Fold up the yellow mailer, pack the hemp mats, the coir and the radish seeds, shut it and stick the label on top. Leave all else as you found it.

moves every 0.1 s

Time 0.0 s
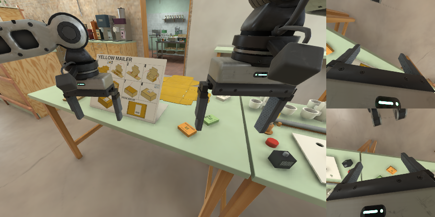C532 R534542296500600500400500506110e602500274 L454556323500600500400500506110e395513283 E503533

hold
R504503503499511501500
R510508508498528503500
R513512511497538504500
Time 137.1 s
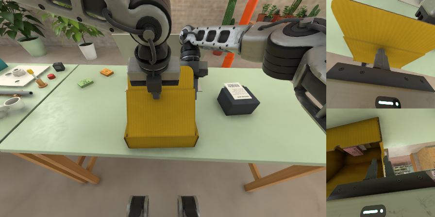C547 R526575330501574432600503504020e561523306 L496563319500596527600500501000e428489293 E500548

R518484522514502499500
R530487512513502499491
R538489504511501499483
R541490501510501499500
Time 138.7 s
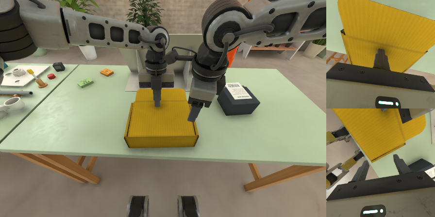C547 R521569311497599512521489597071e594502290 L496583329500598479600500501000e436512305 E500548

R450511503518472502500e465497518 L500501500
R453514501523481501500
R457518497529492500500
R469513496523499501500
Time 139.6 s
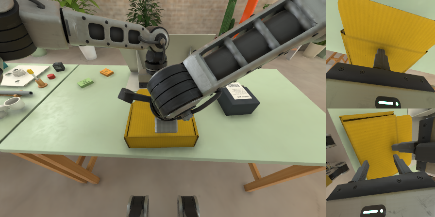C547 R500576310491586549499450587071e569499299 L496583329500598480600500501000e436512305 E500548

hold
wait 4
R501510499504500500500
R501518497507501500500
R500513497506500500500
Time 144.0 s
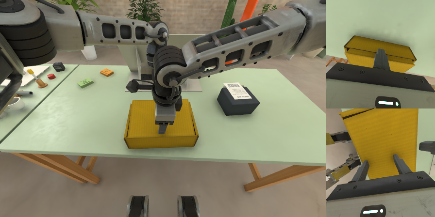C547 R500584311491599511499489599071e574509302 L496582341500598479600500500000e443515306 E500548

R500510502487500500500 L500471516
R500509502489501500500 L500469504
R500507501494501500500 L500479499
hold
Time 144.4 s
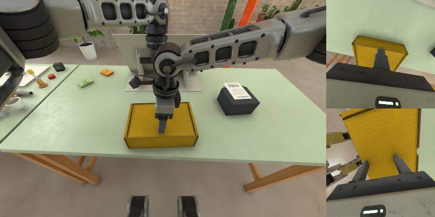C547 R500586312492600495500505600070e573514303 L496570345500598479600500500000e446511306 E500548

hold
hold
hold
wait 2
L500501501
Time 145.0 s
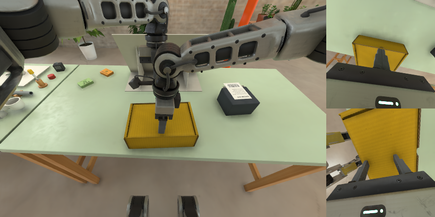C547 R500586312492600496500504600070e573514303 L496570345500598479600500501000e446511306 E500548

hold
hold
R510489501 L490496497500500500510
R520473502498501501494 L480492493500500500507
R526467505494508505500 L476490491
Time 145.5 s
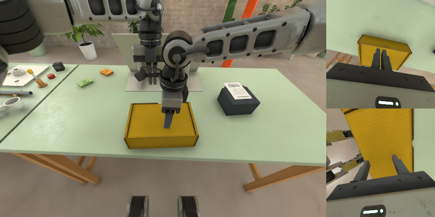C547 R505579312490599494502506600064e578511301 L491568343500598480600500500004e440509305 E500548

R529473507490515509491 L476490490500500500503
R532479511486521512500 L476491491
R533482512484525514491 L477491489501500500504
R534483513484527514500e542511474 L479492484508502500500
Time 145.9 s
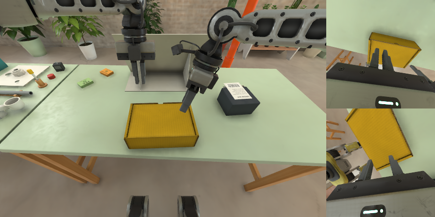C547 R520570317467592481531530590046e598515292 L480564338500598482600500500011e428505302 E500548

R534483514484527514493e537511473 L482495478517504499504
R532484515484526514500e530511475 L484497473523505499500
R532487515484525513497 L488497471525506499503
R533491517484526513500 L498497467521505499500
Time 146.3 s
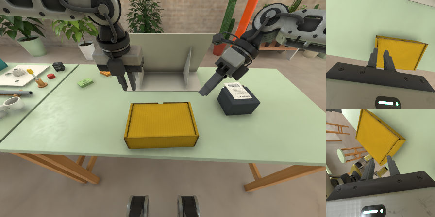C547 R534563323440578479553558562036e612519280 L474562327502599517600499493018e409498290 E500548

R535495519484527514497 L509498462514504500500e492484485
R537497521483528515500 L519499460506502500500e508483495
R537497521483528515497 L526499459501501500504
R537497522483528515500 L528500458
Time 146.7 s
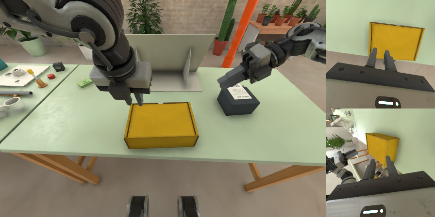C547 R551561332418557492555581520030e620525270 L483562309503596526599500490022e411491287 E500548

R537497522484527514500 L528500459
R525498515489518509500 L519500473
R509500505496507504500 L507500490
R500500501
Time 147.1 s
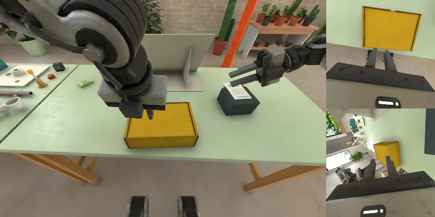C547 R559561337412546504546589497030e623528264 L489562300503597526599500490022e419487289 E500548

hold
L500500500
hold
hold
L500499499
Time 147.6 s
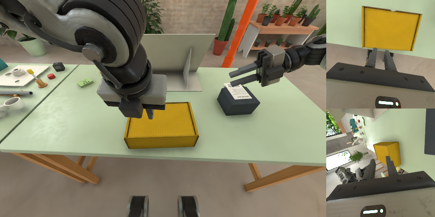C547 R559561337412547504547588498030e623528264 L489562300503597525599500490022e419487289 E500548

hold
hold
hold
B498500499
B489500494
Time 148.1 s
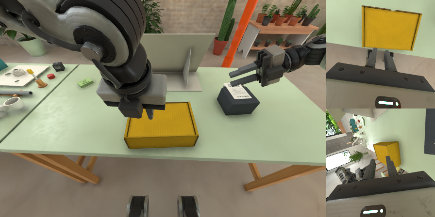C548 R559561337412547504547588498030e623528265 L489561299503597525599500490022e419487289 E500548

B474500486
B460501478
R501499498 L501499498 B450501473
B444502470
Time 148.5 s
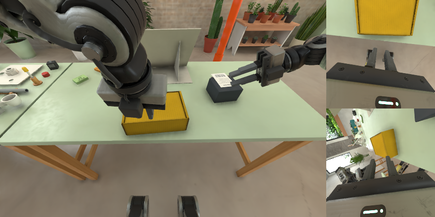C547 R559561337412547504547588498030e623528269 L489561299503597525599500490022e418487291 E500548

B442502468
B445502470
R500500500 B453501474
B464500480
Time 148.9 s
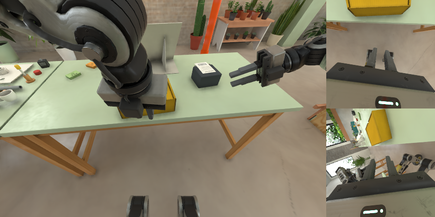C547 R559561337412547505547588498030e623529268 L489561300503597526599500490022e419487290 E500548

B478500487
R499501501 B492500494
B504500491
B513500479
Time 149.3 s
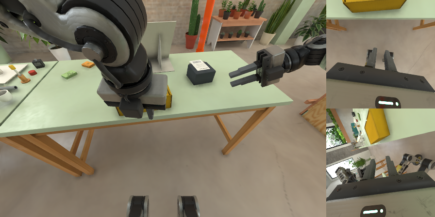C547 R559561337412547504547588498030e623528265 L490561299503597526599500490022e419487287 E500548

B520500464
B525499451
R501500500500501500500 B529498440
R502500500 L501500500 B532498433
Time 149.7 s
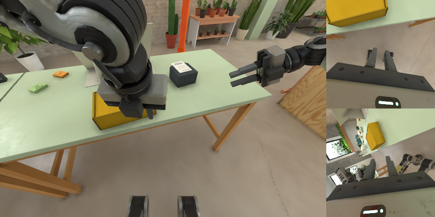C547 R560561337412547505547588497030e622528265 L489561299503597525599500490022e417487285 E500548

B535498429
B536498429
B535497431
B532497436
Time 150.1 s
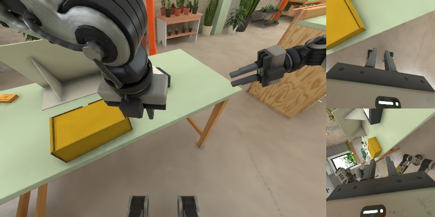C547 R560561337412547505547588497030e622528265 L490561299503597525599500490022e418487285 E500548

B527498444
B522499455
B516500468
R499500500 B509500482
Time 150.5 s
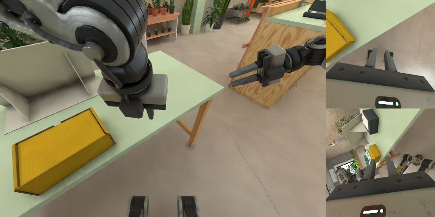C548 R560561337412547505547588497030e623528264 L490561299503597525599500490022e419487287 E500548

B503500497
R498499500500499500500 L499500499 B504500511
R499500500 B510500524
R499501502 L499501502500499500500 B516501536
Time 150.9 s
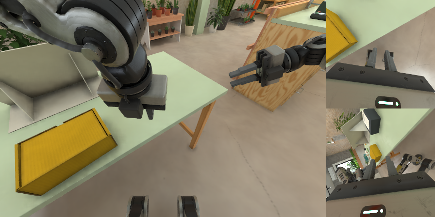C547 R559561337412547504547588498030e624528262 L489561299503597526599500490022e420487289 E500548

B521501547
L499500500 B526501556
R499500500 B529501564
R499501501 B531502570
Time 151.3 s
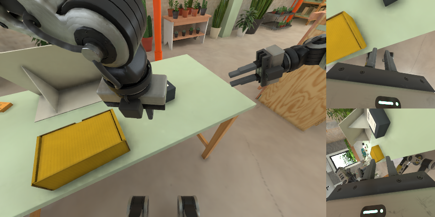C547 R559561337412547504547588498030e624528259 L489561299502597526600500490022e421487289 E500548

B533503574
B534503575
B533502573
B530502570
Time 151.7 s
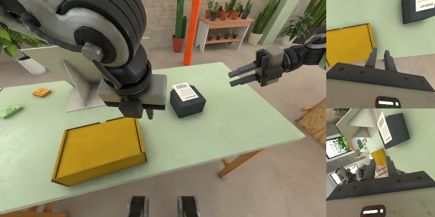C547 R559561337412547504547588498030e624528260 L489561299502597526600500490022e421487289 E500548

B528502564
B525501556
B520501546
B515501536
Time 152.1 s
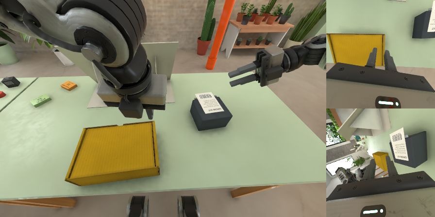C548 R559561337412547504547588498030e623528262 L489561299502597525600500490022e420487289 E500548

B510500524
R501499499 B505500511
hold
R501499499
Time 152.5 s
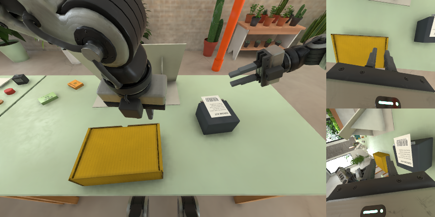C547 R559561337412547504547588498030e623528265 L489561299502597526600500490022e419487289 E500548

hold
L501500500
hold
hold
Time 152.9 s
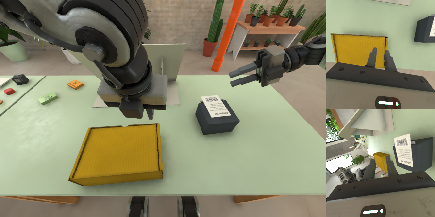C547 R559561337412547504547588498030e623528264 L489561299502597526600500490022e419487289 E500548

R508514509500500505503
R517527517500500509505
R520533520500500511500
R518532519501500510500
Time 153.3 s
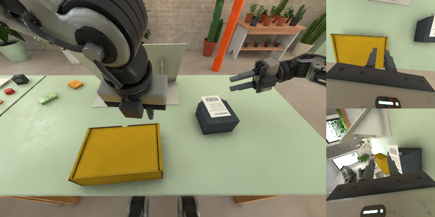C547 R566572344406535504535594498035e620534270 L489561299502597526600500490022e419487289 E500548

R509537513501500506500
R498539506500500503500
R488528502
R481514501
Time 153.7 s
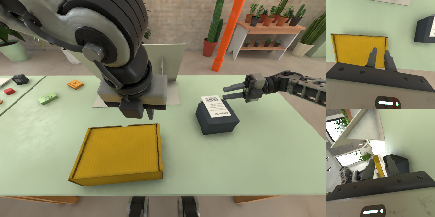C547 R564585347405530504530595498035e614543277 L489561299502597526600500490022e419487289 E500548

R477507500
R478507500
R487505500
hold
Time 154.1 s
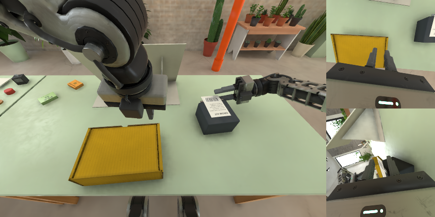C547 R557588347405531504531595498035e613544277 L489561299502597526600500490022e419487289 E500548

hold
R500500500500500500465
hold
hold
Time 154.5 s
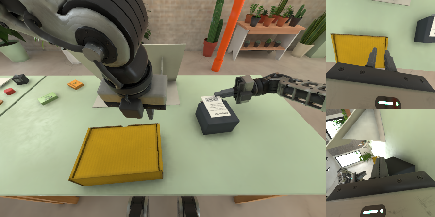C547 R557587347405530504530595499000e613544277 L489561299502597526600500490022e419487289 E500548

R501502500
hold
hold
R500493498500501499500
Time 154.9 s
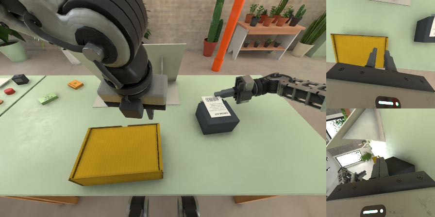C547 R557587347405530504530595499000e613544277 L489561299502597526600500490022e419487289 E500548

R500484495500502498500
R500478492500501499500e512484488
R501476491
R501473491
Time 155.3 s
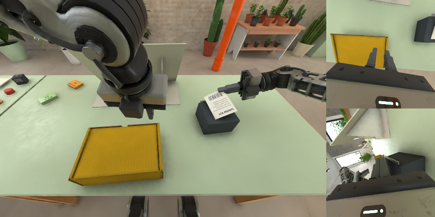C547 R557577343405532505532595498000e618539273 L489561299502597526600500490022e419486289 E500548

R501469490
R496464490
R488465491500501500500
R471478492500503500500
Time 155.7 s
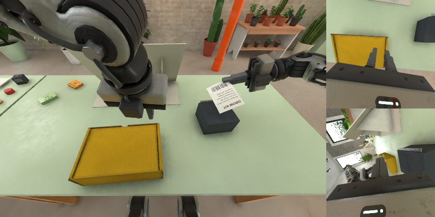C547 R553563339405532507532595498000e622533267 L489561299502597526600500490022e419487289 E500548

R456493491500505500500
R449500491500506501500
R448501491500506501500e496496508
R448502491500505500500e494497511
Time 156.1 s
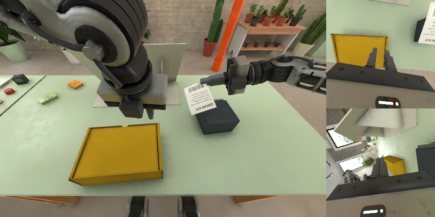C547 R531562336406531515531595495000e622532267 L489561299502597526600500490022e419487289 E500548

R448502491500506500500e492498514
R448502491500506500500
R448502491500506500500
R448502491500506500500
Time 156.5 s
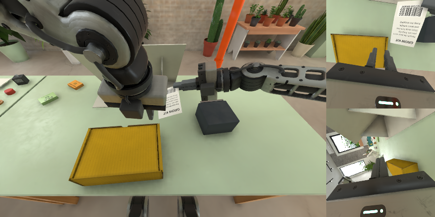C547 R508564332408531523531595492000e616531276 L489562299502597526600500490022e420487289 E500548

R452502491500505500500
R471501494500503500500
R491500498
hold
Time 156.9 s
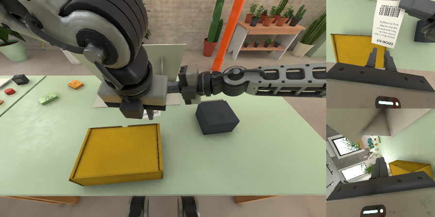C547 R497564330409531527530595491000e609527284 L489562299502597526600500490022e419487289 E500548

hold
hold
hold
hold
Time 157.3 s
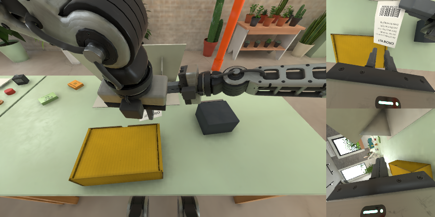C547 R497564330409531526530595491000e609527284 L489562299502597526600500490022e419487289 E500548

B495500505
B483500519
R499500499 B468499536
L499499498 B457498547
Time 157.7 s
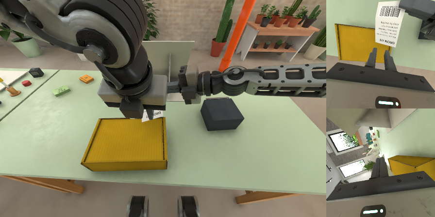C548 R497564330409531526530595491000e611527284 L489562299502597525600500490022e421487293 E500548

R499499498 B455498549
B463499540
B479499524
R501501502
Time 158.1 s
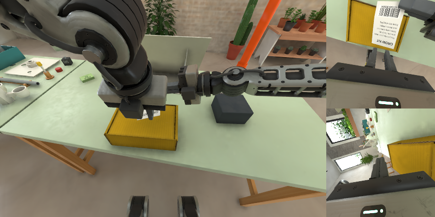C547 R497564330409531527530595492000e610527284 L489562299503597526600500490022e420487290 E500548

L501501502
hold
hold
hold
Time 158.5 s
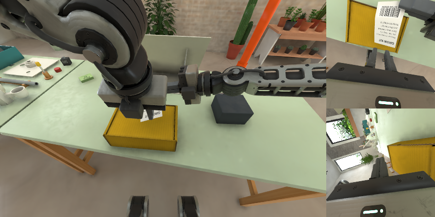C547 R497564330409531526530595491000e609527284 L489562299502597526600500490022e419487289 E500548

hold
R501520498 L501514507
R502539496 L502527513
R502541498500500501500 L503533516
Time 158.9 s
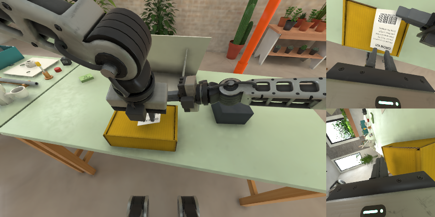C547 R498575329409531526530595491000e609534284 L490569303502597525600500490022e421490291 E500548

R501531499 L503532515
R500517499 L501533511
L500533507
R500500500 L500526503e507511508
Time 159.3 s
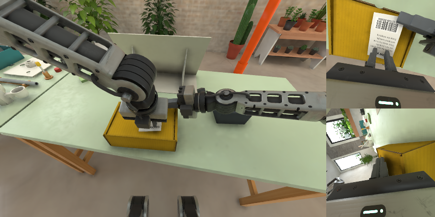C547 R498581329409531526530595492000e609542282 L491584307502597525600500490022e425498298 E500548

L500517500
L500508499
L500505499500501500500
hold
